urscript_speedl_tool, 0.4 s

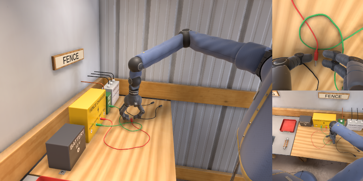R -1 571 1028, -4 100 6, -99 -3 -16, 26, tips 0 -25 159, 15 24 160, -15 24 160. Base. Camera 595, 2 34 94, 100 -5 0

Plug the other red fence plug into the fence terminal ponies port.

speedl(in_tool([-0.009, -0.010, 0.045, -0.03, -0.01, -0.02]), a=5)
rq_move(211)
set_thumb([0.000, 0.000, 0.000])
set_index([0.000, 0.000, 0.000])
set_middle([0.000, 0.000, 0.000])
set_base([0.000, 0.000, 0.000])
